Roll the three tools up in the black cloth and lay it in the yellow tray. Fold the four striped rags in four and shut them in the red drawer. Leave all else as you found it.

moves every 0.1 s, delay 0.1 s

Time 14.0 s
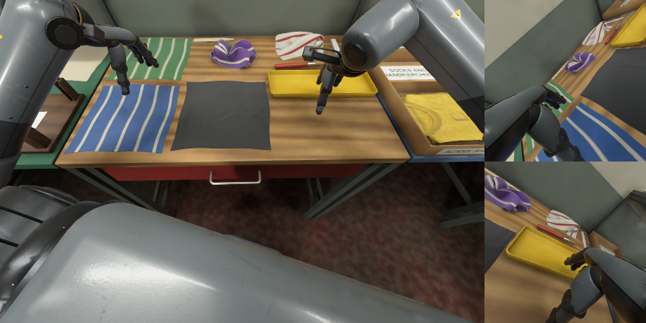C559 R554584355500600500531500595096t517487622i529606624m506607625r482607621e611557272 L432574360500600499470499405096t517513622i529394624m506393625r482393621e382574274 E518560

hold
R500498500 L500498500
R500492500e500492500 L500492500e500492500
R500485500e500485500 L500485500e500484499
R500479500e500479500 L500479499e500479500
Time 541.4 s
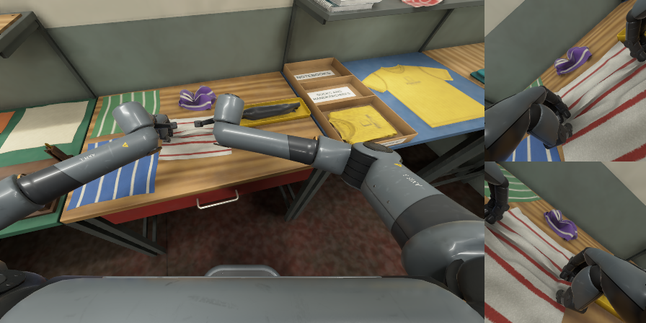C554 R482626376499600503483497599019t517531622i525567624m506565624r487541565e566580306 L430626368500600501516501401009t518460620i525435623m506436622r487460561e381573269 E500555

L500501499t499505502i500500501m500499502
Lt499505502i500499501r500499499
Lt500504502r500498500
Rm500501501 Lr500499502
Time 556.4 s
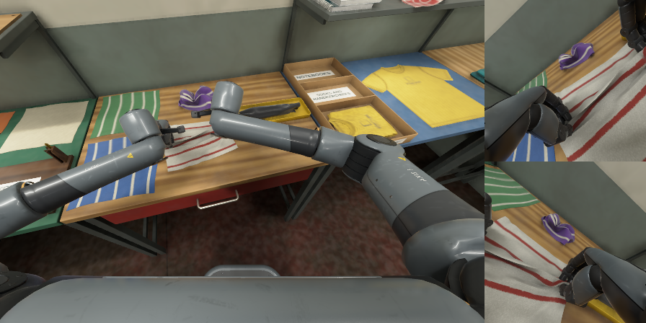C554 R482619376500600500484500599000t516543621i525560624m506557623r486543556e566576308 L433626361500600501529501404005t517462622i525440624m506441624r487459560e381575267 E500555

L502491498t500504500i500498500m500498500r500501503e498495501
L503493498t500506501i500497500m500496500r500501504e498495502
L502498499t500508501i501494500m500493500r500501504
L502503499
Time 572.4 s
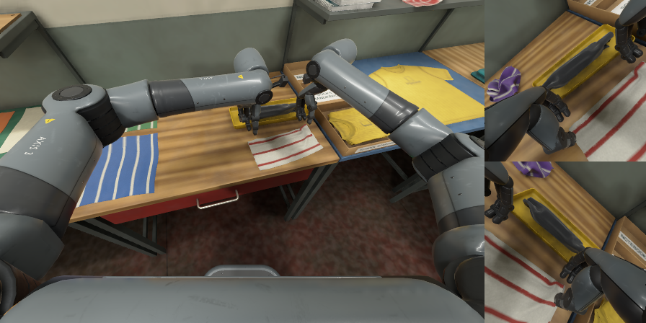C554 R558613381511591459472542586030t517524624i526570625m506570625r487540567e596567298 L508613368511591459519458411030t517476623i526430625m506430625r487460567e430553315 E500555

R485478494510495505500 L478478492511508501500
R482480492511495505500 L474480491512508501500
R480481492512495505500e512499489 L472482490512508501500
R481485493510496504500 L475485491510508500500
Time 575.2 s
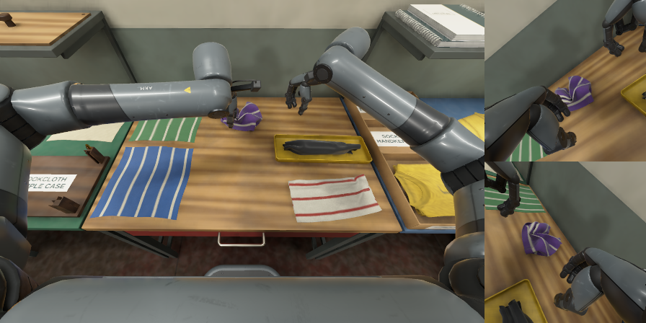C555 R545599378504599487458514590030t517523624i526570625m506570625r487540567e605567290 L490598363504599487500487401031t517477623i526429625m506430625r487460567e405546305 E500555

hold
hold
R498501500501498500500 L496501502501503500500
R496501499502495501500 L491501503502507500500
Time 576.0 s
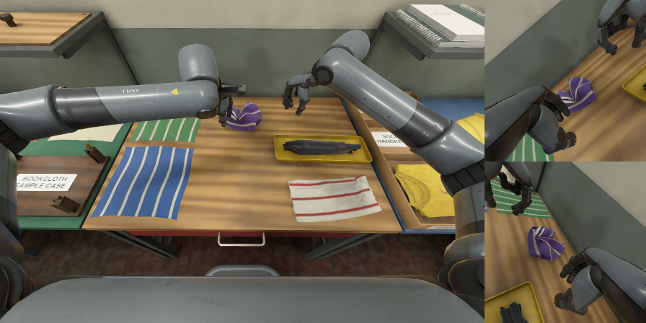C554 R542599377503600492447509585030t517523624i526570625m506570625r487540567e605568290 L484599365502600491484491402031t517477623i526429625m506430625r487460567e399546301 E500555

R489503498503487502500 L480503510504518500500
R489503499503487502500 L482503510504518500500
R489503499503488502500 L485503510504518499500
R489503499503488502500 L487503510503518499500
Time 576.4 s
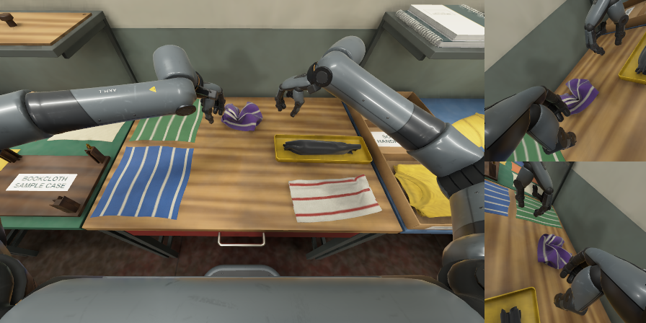C554 R537600377501600497432503573030t517523624i526570625m506570625r487540567e604570290 L475600370500600497459497409031t517477623i526429625m506430625r487460567e392546295 E500555

R490503499502488501500 L489503510503518500500
R490503500502488500500e497501502 L490503510503517501500e499495499
R489504500503488500500 L491504511503517501500
R489504500503489500500 L492504511504518501500
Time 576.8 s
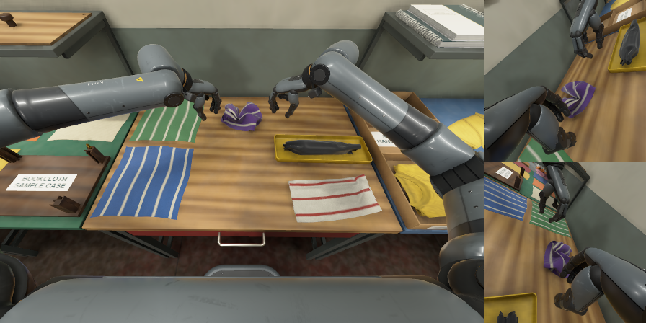C554 R533602377500600501419499559030t517523624i526570625m506570625r487540567e603571291 L470602374500600501436501424031t517477623i526429625m506430625r487460567e390545293 E500555

R490504500503489500500 L494504510504518502500
R490504500503489499500 L494504510504518502500
R490504501504489499500 L494504510505518502500
R491504501504489499500 L495505510505517502500
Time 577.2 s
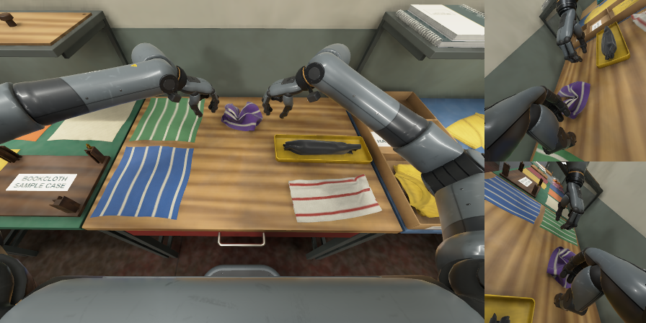C554 R528604377500600506410497544030t517523624i526570625m506570625r487540567e600572293 L467603379499600507417503444031t517477623i526429625m506430625r487460567e392545294 E500555

R491505500504490499500 L496504510505517502500
R492504500504491499500 L498504509505516501500
R494503501503493500500 L499504506504512501500
R496502501502496500500 L499503504502508501500
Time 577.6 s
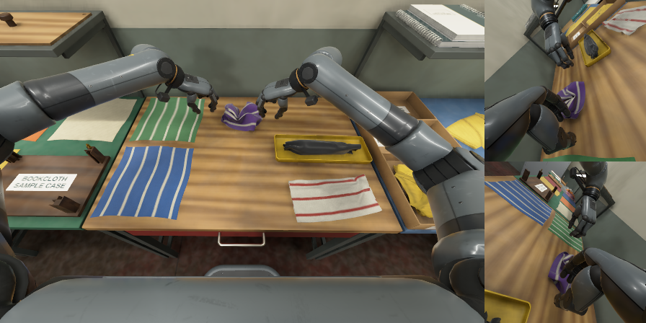C554 R524605377500599512405497530030t517523624i526570625m506570625r487540567e597573295 L465605384500599515406505467031t517477623i526429625m506430625r487460567e394549297 E500555

R498501500501498500500 L499500502501504501500
hold
hold
L500500500
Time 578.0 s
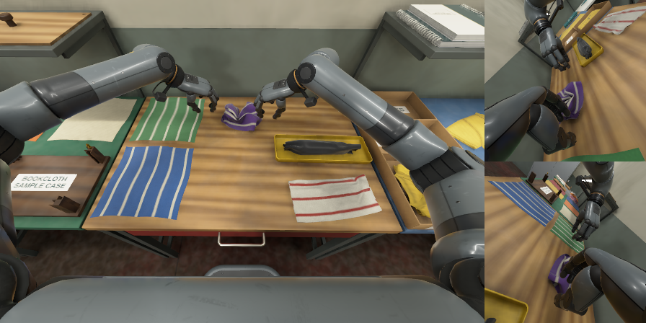C554 R523606378500599514403496525030t517523624i526570625m506570625r487540567e597573295 L465606385500598517403504475031t517477623i526429625m506430625r487460567e396550298 E500555

L501500500
L503501501499497499500
L506503502497494499500
L510505503495491498500
L513506504494488497500e507497506
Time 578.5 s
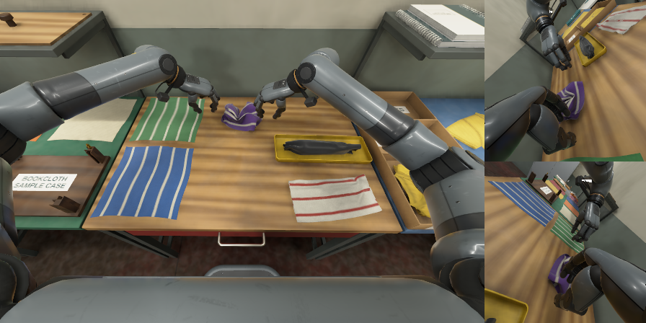C554 R523606378500599514403496526030t517523624i526570625m506570625r487540567e597573295 L467607385500599515405505470031t517477623i526429625m506430625r487460567e397550299 E500555

L514508504494488497500e509498508
L513508504495488497500i500501500e507502505
L513511503495489497500
L512513502496491498500
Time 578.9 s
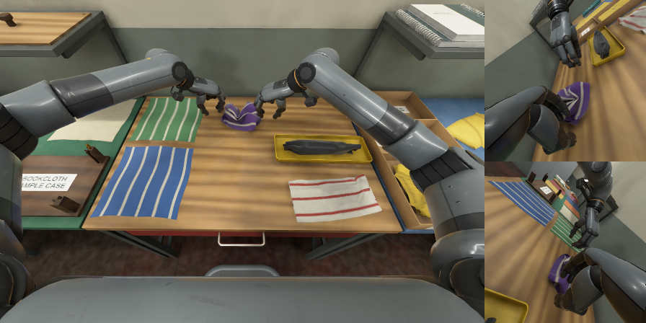C554 R523606378500599514403496526030t517523624i526570625m506570625r487540567e597573295 L472610387502600506412505453031t517477623i526430625m506430625r487460567e400550301 E500555

L510513502498495499500
L508511502
L506512501
L503511501
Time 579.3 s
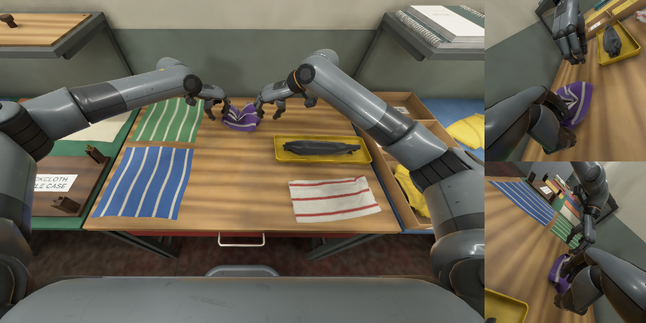C554 R523607378500599514403496526030t517523624i526570625m506570625r487540567e597573295 L477616388504600502416505445031t517477623i526430625m506430625r487460567e403553303 E500555

L501509500
L501506500
L501503500
hold
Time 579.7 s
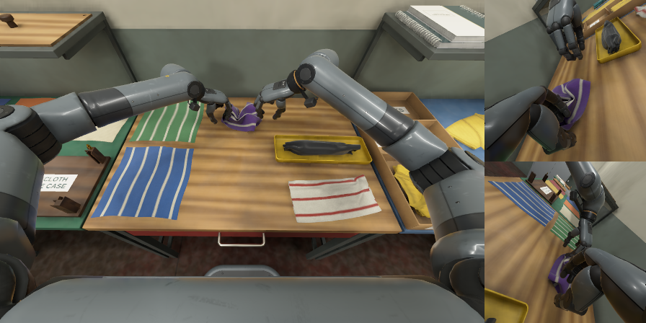C554 R523607378500599514403496526030t517523624i526570625m506570625r487540567e597573295 L478620388504600503416505446031t517477623i526430625m506430625r487460567e405555304 E500555

hold
L499502500
L499505500
L499507499
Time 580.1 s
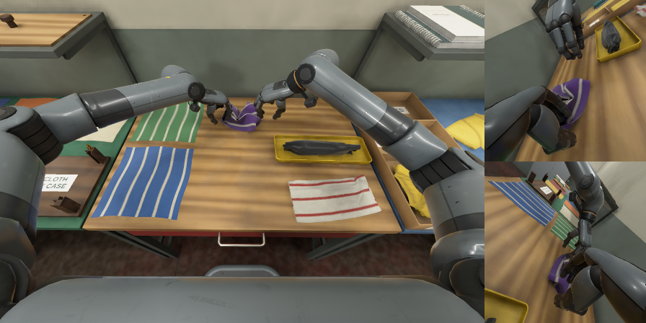C554 R523607378500599514403496526030t517523624i526570625m506570625r487540567e597573295 L478621388504600503416505446031t517477623i526430625m506430625r487460567e405556304 E500555

L499507499
L500507499
L500506499
L500504500
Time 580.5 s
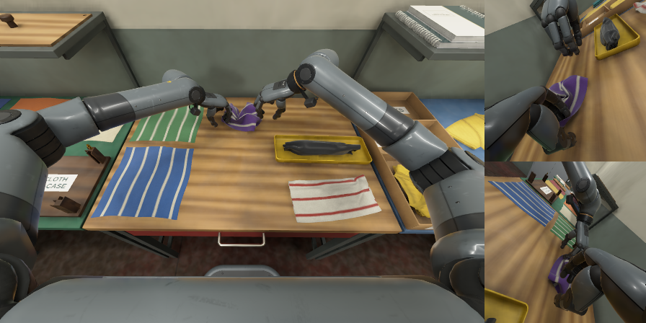C554 R523607378500599514403496526030t517523624i526570625m506570625r487540567e597573295 L478624388504600503416505446031t517477623i526430625m506430625r487460567e405557304 E500555

hold
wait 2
Lt500499500i500501500m500501500
L501500500t501493499i500503499m500503499r500499499
L502500501t500496500i500504500m500505500r500499500
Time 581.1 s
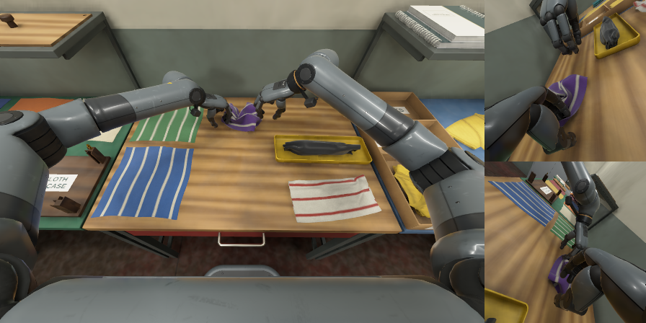C554 R523607378500599514403496526030t517523624i526570625m506570625r487540567e597573295 L478625388504600503416505446029t517476623i526431625m506430624r487460566e405558304 E500555

Lt500496500i500502500m500502500
L501499501t500501501r500500501
L501499501t500497500i500504500m500505500
L502500501t500496500m500504500
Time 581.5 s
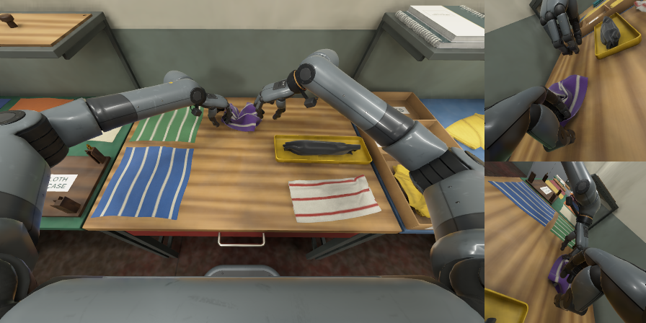C554 R523607378500599514403496526030t517523624i526570625m506570625r487540567e597573295 L478625388504600503416505446023t517472624i525434624m506433624r487459567e406558304 E500555

Lt500495500i500504500m500505500
L501500501t500496500i500504500m500504500
L501500501i500501500m500501500
L502500501t501492498i500504499m500504499r500500498
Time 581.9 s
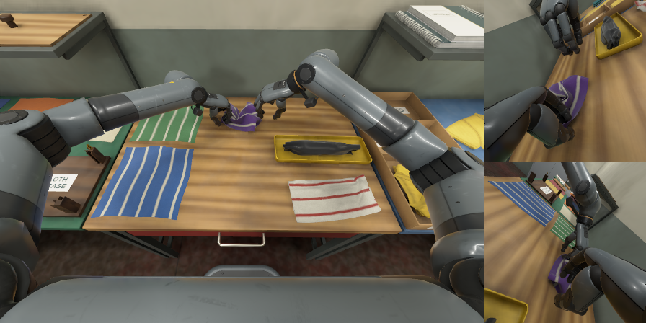C554 R523607378500599514403496526030t517523624i526570625m506570625r487540567e597573295 L479625389504600503416505446011t517467624i525439625m506439624r487459567e406558305 E500555

Lt500496500i500504500m500504500r500501500
L501500501m500504500
L501500501t499499501i500503501m500504501r500500501
L501499500t500497500i500505500m500504500
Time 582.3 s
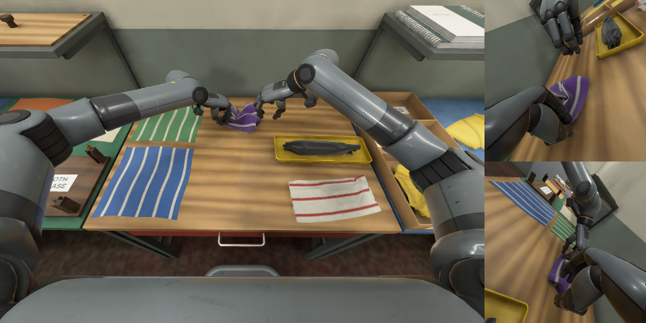C554 R523607378500599514403496526030t517523624i526570625m506570625r487540567e597573295 L480625389504600503416505446003t517463623i524443625m506443624r487460567e407558305 E500555

Lt500496500i499506500m500505500
Lt500496500i499506500m500505500
Lt500495500i499507499m500505500
Lt500493499m500505499
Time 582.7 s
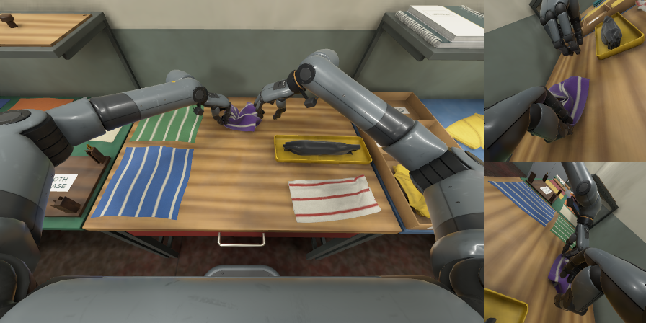C554 R523607378500599514403496526030t517523624i526570625m506570625r487540567e597573295 L480625389504600503416505446000t517461624i524447626m506449625r487460567e407558305 E500555

Lt501494498m500503498
Lt502486495i499509497m500506496r500500498
Lt503478492i499513495m500510495r500500497
Lt503476491i499513495m500511495r500500497
L500500500m500510495r500500497
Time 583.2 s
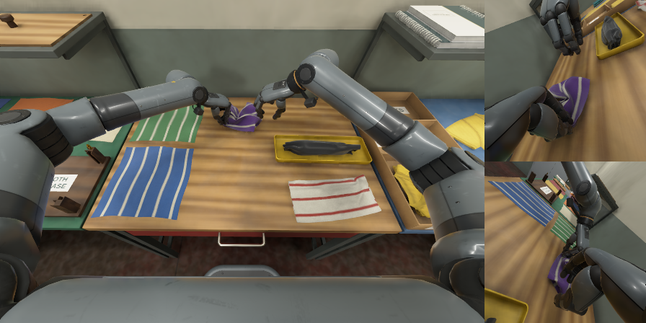C554 R523607378500599514403496526030t517523624i526570625m506570625r487540567e597573295 L480625389504600503416505446000t516460624i524450625m506451625r487460565e407558305 E500555

Li499511495r500500497
Lr500500497
Lr500500497
Lr500500497
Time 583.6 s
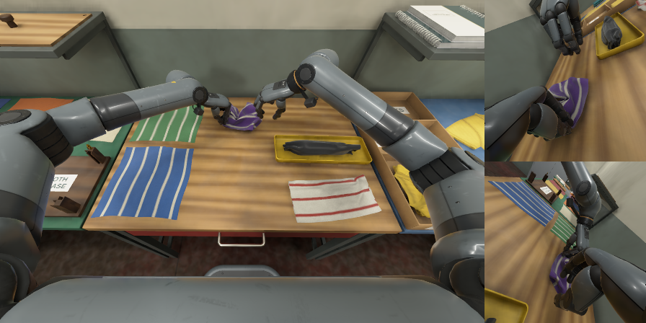C554 R523607378500599514403496526030t517523624i526570625m506570625r487540567e597573295 L480625389504600503416505446000t514459624i524451624m506451625r487460561e407558305 E500555

hold
Lr500499498
L500497500
L499492500r500499499
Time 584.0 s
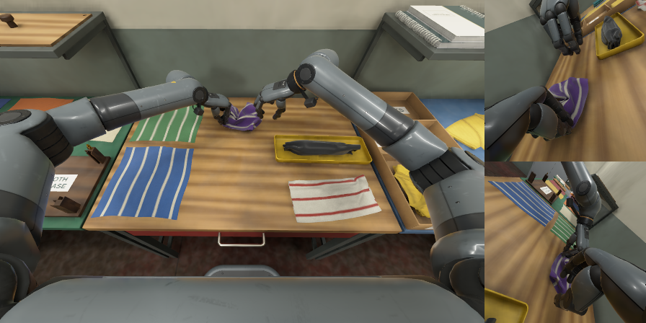C554 R523607378500599514403496526030t517523624i526570625m506570625r487540567e597573295 L480625389504600503416505446000t514459624i524451624m506451625r487459558e407558305 E500555

L499488499r500499499
L499487499r500499499
L499486499r500499499e496490499
L499485499
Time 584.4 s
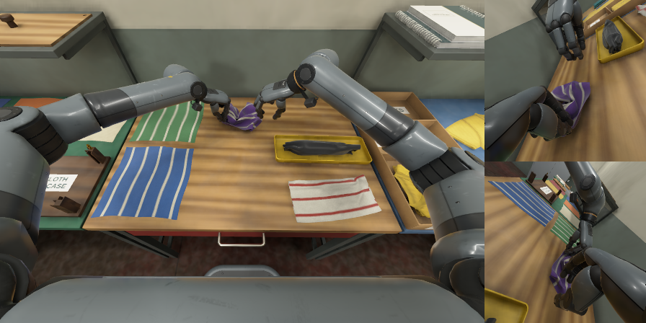C554 R523607378500599514403496526030t517523624i526570625m506570625r487540567e597573295 L479620389504600503416505446000t514459624i524451624m506451625r486458557e406556305 E500555

L499484499
L499482498
L499480497
L500477496500499501500
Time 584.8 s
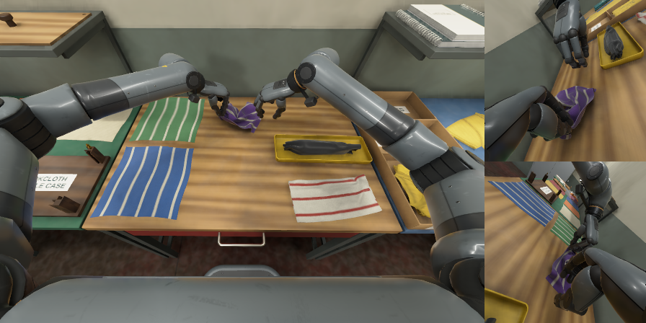C554 R523606378500599514403496526030t517523624i526570625m506570625r487540567e597573295 L479611388504600503416505446000t514459624i524451624m506451625r486457556e404551304 E500555

L500475495501498502500
L500475494501498502500
L500476495501498502500
Re500500500 L500478495501499502500e497486498
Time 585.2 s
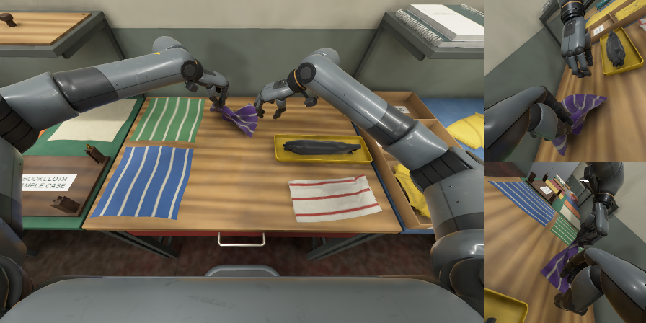C554 R523606378500599514403496526030t517523624i526570625m506570625r487540567e597573295 L479601386502600504418504443000t514459624i524451624m506451625r486457556e402547303 E500555

L500485497
hold
hold
L500500500500499500500
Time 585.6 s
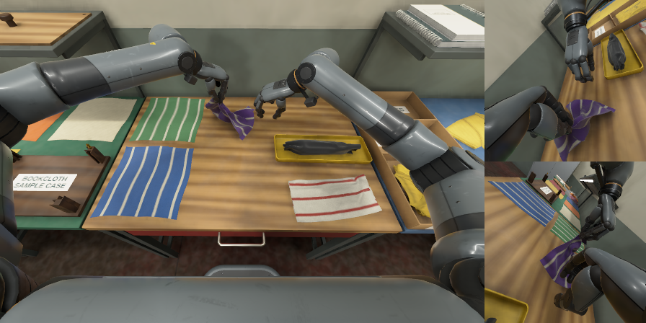C554 R523606378500599514403496526030t517523624i526570625m506570625r487540567e597573295 L479596385500600505418503443000t514459624i524451624m506451625r486457556e401543302 E500555

hold
hold
hold
R500500500499502502500 L500497500500499500500
